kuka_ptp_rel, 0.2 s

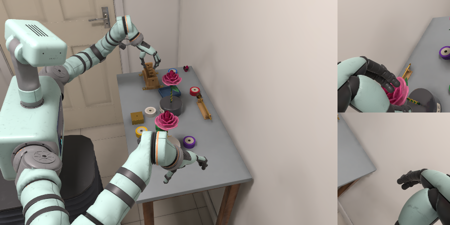R joints 71 97 -37 116 117 -84 54, 479 -311 1108, 0 0 -100, 97 26 0, 81, tips 13 -20 98, 18 98 99, 3 98 100. L joints 57 66 -4 116 121 -126 72, 482 276 1109, 0 -1 -100, -94 33 0, 32, tips 13 -17 104, 17 -61 105, 3 -62 105. Torso joints 213. Base. Camera 322 -748 1754, 18 73 -67, 97 -23 1

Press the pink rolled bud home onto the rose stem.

R: PTP_REL {A1 0.06, A2 -0.05, A3 -0.01, A4 -0.08, A5 0.03, A6 -0.08, A7 -0.01}
R: GRIP(80.3)
L: PTP_REL {A1 -3.04, A2 1.84, A3 2.92, A4 -0.41, A5 -0.22, A6 -0.03, A7 -0.41}
L: GRIP(31.7)
